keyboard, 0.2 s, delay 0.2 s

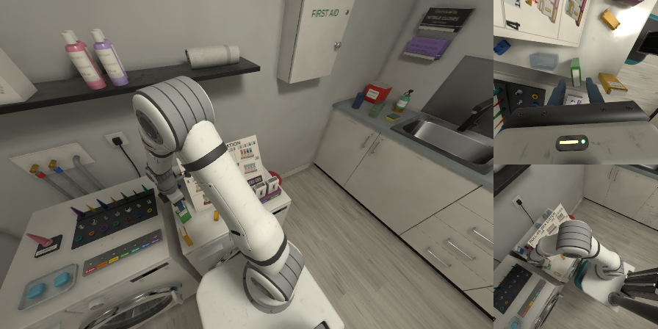R -303 646 387, -1 100 1, 73 1 -68, 40. Base. Camera 787, 0 71 70, 100 0 0

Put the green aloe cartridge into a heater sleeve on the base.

-
